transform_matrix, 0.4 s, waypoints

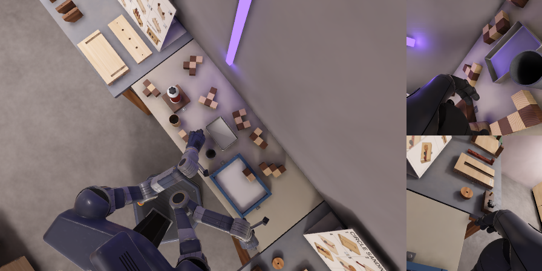R 279 -383 163, 16 4 -99, -49 -86 -12, 96, tips 15 -12 123, 21 106 124, 4 106 125, -13 107 122, -28 104 102. L 483 78 134, 1 42 -91, -100 9 3, 50, tips 15 -13 124, 24 -78 125, 6 -78 125, -10 -40 66, -22 -39 59. Base. Camera 424 -21 1457, 8 5 -100, 57 -82 0
right matrix: 0.855 -0.494 0.159 0.279 -0.505 -0.862 0.042 -0.383 0.116 -0.116 -0.986 0.163; gripper: 0.096; thumb: 0.015 -0.012 0.123; index: 0.021 0.106 0.124; middle: 0.004 0.106 0.125; ring: -0.013 0.107 0.122; little: -0.028 0.104 0.102
left matrix: -0.092 -0.996 0.015 0.483 -0.905 0.090 0.416 0.078 -0.416 0.025 -0.909 0.134; gripper: 0.050; thumb: 0.015 -0.013 0.124; index: 0.024 -0.078 0.125; middle: 0.006 -0.078 0.125; ring: -0.010 -0.040 0.066; little: -0.022 -0.039 0.059
base: 0.000 0.000 0.000

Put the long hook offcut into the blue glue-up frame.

right matrix: 0.855 -0.494 0.158 0.279 -0.505 -0.862 0.042 -0.383 0.116 -0.116 -0.987 0.163
left matrix: -0.236 -0.964 0.121 0.472 -0.694 0.255 0.673 0.106 -0.680 0.075 -0.729 0.082; gripper: 0.036; thumb: 0.016 -0.021 0.123; index: 0.023 -0.075 0.125; middle: 0.006 -0.075 0.124; ring: -0.010 -0.041 0.065; little: -0.021 -0.039 0.058
